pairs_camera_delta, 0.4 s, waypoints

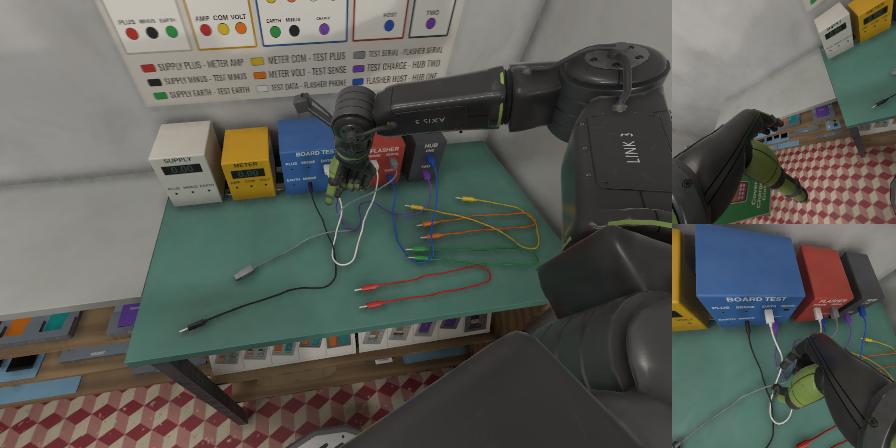R -3 -60 663, -33 77 54, 44 -38 81, 15, tips 15 26 124, 15 68 126, 7 44 74, -10 40 66, -21 39 60. L -437 178 263, 0 65 76, 49 66 -57, 96, tips 15 12 123, 21 -106 124, 4 -106 125, -13 -107 122, -28 -104 102. Base. Head -29 49. Camera 574, 0 -65 -76

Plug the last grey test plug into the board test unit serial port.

R: position x=-70 y=+41 z=-21 rotation rx=+6.3 ry=-17.1 rz=-16.5 grip=-1 thumb thumb_x=+0 thumb_y=-1 thumb_z=+1 index index_x=+0 index_y=+0 index_z=+0 middle middle_x=+0 middle_y=+0 middle_z=+0 ring ring_x=+0 ring_y=+0 ring_z=+0 little little_x=+0 little_y=+0 little_z=+0 | L: position x=+0 y=+1 z=+0 rotation rx=+0.1 ry=+0.0 rz=+0.0 | base forward=+0 left=+0 turn_left=+0.0
